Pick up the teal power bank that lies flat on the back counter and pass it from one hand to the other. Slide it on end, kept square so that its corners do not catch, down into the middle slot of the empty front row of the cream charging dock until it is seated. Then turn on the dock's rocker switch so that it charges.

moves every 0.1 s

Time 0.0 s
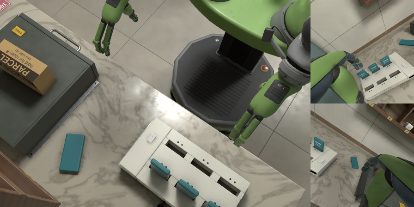C568 R475682375500600500441500419119t515472641i523610644m506610644e513595484 L558668309500600500558500581118t515527641i523390644m506390644e654595379

R501499501t500501500 L501499501m500501500
R495500492499504500500t500506502i500494500m500494500 L499498501501502503500t500495502i500506500m500506500
R487502479499509499500t500509502i500488500m500488500 L495496502503504507500t500489502i500512500m500512500
R476505463498516498500t500509501i500488500m500488500 L492494502506507512500t500489502i500512500m500512500
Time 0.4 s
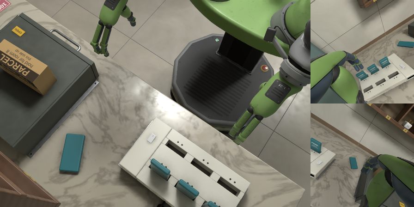C568 R473682372501600499437500422107t515480643i523601644m506601644e513596482 L557668310496600502560501580105t515519643i523399644m506399644e654596380

R469508451498521498500i500495500m500495500 L489493502508509516500t500492503i500512500m500512500
R465511445497524498500t500504501i500496500m500496500 L487492502509510518500t500490500i500512500m500512500
R464513442496525498500t500502502i500499500m500499500 L487491502509511519500t500492499i500512500m500512500
R464516442496525498500t500507501i500495500m500497500 L486491502509511520500i500512500m500512500
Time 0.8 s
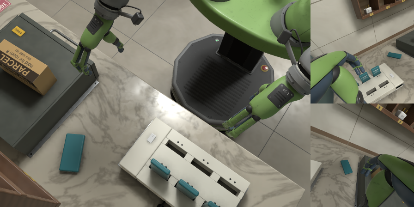C568 R464685357503600497422501438098t515484644i523596644m506597644e509599463 L552666310481598511567505574081t515509644i523412644m506412644e656596379

R464520442496525498500t500501499i500499500m500499500 L486491501509511520500t500495500i500512500m500512500
R464524443496524498500t500501501 L486492501509511520500t500492499i500512500m500512500
R465528444496524498500t499498502 L486493501509511520500t500491500i500512500m500512500
R465532446496524498500 L485492502509511520500t500493501i500505500m500505500
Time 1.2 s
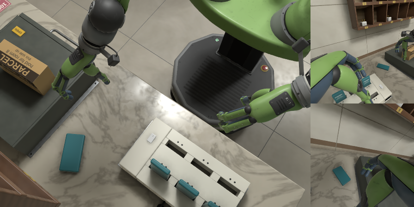C568 R452694335505600492407502464095t515486645i523595644m506596644e506609440 L546663311461589525575515565057t515502645i523430644m506429644e657598375

R467535447497523498500t500500501 L485492502509511520500t500490501i500505500m500505500
R468540450497522499500 L484492502509511520500t500490501
R470544452497521499500 L484493502510511520500t500489501i500502500
R473550457497519499500t500499500 L484493502510511520500t500497500i500503499m500502499
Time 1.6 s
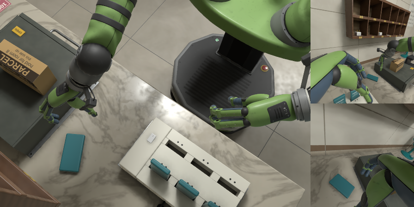C568 R442706319505599488401504487095t515486645i523595644m506596644e503626418 L540660312447576538578525558042t515490646i523433644m506433644e656600369

R476554461497517499500 L484493502510511520500t500489502i499508498m500504499
R479559468498514499500 L484493502509511520500t500496500i500499500m500499500
R483562474498512499500 L484493502509511520500t500493501i500502500m500501500
R488560482498508500500 L485494503508510518500t500501499i501495501m500498501
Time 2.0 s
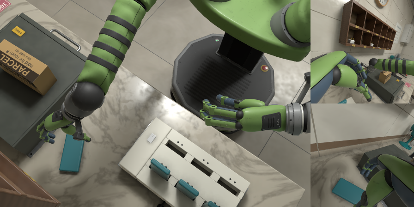C568 R435725308505599485400505503095t515486646i523595644m506596644e501650403 L535658313438559552578537551033t515484647i523436643m506434643e655606359

R493553489498505500500 L487495502508509516500
R497538495 L490496502506506512500
R499521499 Li500499500
hold
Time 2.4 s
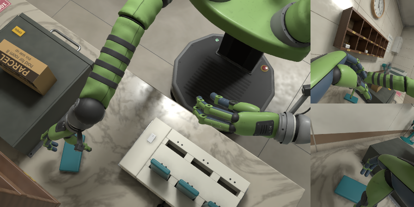C568 R434737305504599484400505506095t515486646i523595644m506596644e500662399 L531656313435548559576544548037t515485646i523432644m506433644e653611352

hold
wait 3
L500499502
R500498503 L500498503
hold
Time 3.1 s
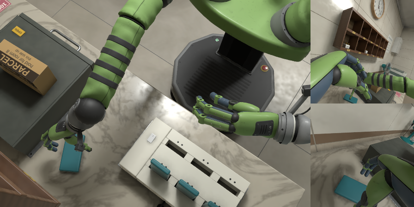C568 R434738305504599484400505506095t515486646i523595644m506596644e500662399 L531656314435547559576544548037t515485646i523433644m506433644e653611351

L500498503
hold
hold
R500511501501501500500
R499523501
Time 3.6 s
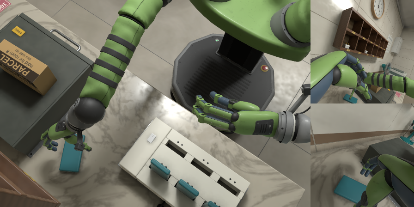C568 R434738305504599484400505506095t515486646i523595644m506596644e500661399 L531656314435547559576544548037t515485646i523433644m506433644e653611351

R499534501
R498534501
R500528502
R500520502
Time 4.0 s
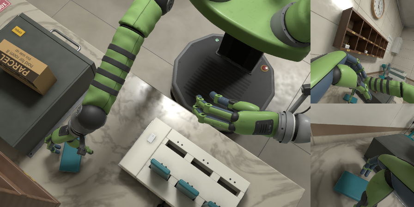C568 R433747305504599485400505507095t515486646i523595644m506596644e500668397 L531656314435547559576544548037t515485646i523433644m506433644e653611351

R500512502
R500505502
hold
hold
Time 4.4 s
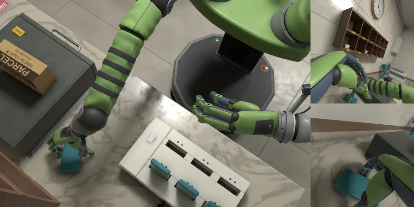C568 R433751305504599485400505507095t515486646i523595644m506596644e500670396 L531656314435547559576544548037t515485646i523433644m506433644e653611352

hold
Rt498504500
Rt495505500
Rt494508501
Rt497513503
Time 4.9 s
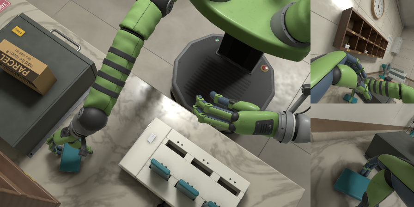C568 R433751305504599485400505507090t510491646i523595644m506596644e500670397 L531656314435547559576544548037t515485646i523433644m506433644e653611351

Rt500513503
Rt501512502
Rt502512501
Rt502513501
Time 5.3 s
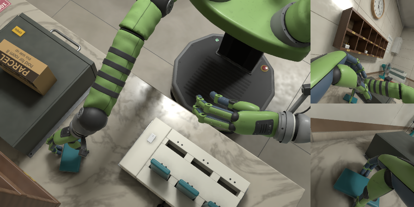C568 R433751305504599485400505507074t511507649i523595644m506596644e500670397 L531656314435547559576544548037t515485646i523433644m506433644e653611351

Rt502514500
Rt502514500
Rt502514499
Rt502516498
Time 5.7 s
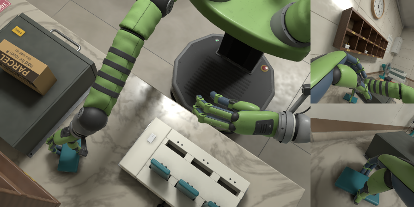C568 R433751305504599485400505507065t512518649i523597644m506597644e500670396 L531656314435547559576544548037t515485646i523433644m506433644e653611351

Rt502518498
Rt502518499m500496500
R501494502t502516500i500494501 L497499502501502503500
R502485502t502514500m500493500 L492498502504505508500
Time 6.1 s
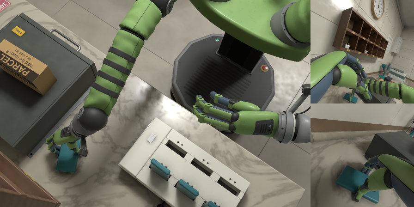C568 R433751305504599485400505507064t513523647i523601643m506601644e500670396 L531656314435547559576544548037t515485646i523433644m506433644e653611351

R504471504499498499500t501513500 L486497502506509514500
R507456506497494497500 L483496503508511518500
R511446510495489494500e490443527 L481496503509512520500
R515443513493485492500e485438537 L480496503510512521500
